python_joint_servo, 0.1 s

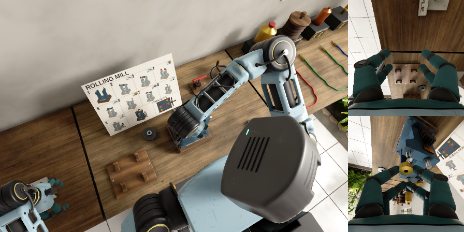R joints 124 4 -94 115 117 -100 80, 285 -19 269, 18 -39 -90, 91 42 -1, 21, tips 18 -18 131, 19 19 131, -19 7 126, -19 -5 126. L joints -48 60 71 116 -101 115 -3, 268 534 200, 0 0 -100, 100 1 0, 61, tips 19 39 131, 19 -39 131, -19 -39 131, -19 39 131. Torso joints 713. Base. Camera 104 183 915, 35 -21 -91, -44 -90 4
right.servo_j([2.160, 0.077, -1.647, 2.009, 2.037, -1.751, 1.404])
right.gripper.move(0.021)
right.move_thumb(0.018, -0.018, 0.131)
right.move_index(0.019, 0.019, 0.131)
right.move_middle(-0.019, 0.007, 0.126)
right.move_ring(-0.019, -0.005, 0.126)
left.servo_j([-0.831, 1.044, 1.242, 2.017, -1.761, 2.014, -0.053])
left.gripper.move(0.061)
left.move_thumb(0.019, 0.039, 0.131)
left.move_index(0.019, -0.039, 0.131)
left.move_middle(-0.019, -0.039, 0.131)
left.move_ring(-0.019, 0.039, 0.131)
torso.move(0.713)
base.move(0.000, 0.000, 0.000)

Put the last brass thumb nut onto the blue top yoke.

right.servo_j([2.158, 0.052, -1.633, 1.994, 2.006, -1.743, 1.333])
right.gripper.move(0.006)
right.move_thumb(0.018, -0.004, 0.126)
right.move_index(0.019, -0.003, 0.122)
right.move_middle(-0.019, 0.000, 0.123)
right.move_ring(-0.019, 0.000, 0.123)
left.servo_j([-0.830, 1.044, 1.242, 2.017, -1.761, 2.013, -0.053])
left.gripper.move(0.062)
left.move_middle(-0.019, -0.038, 0.130)
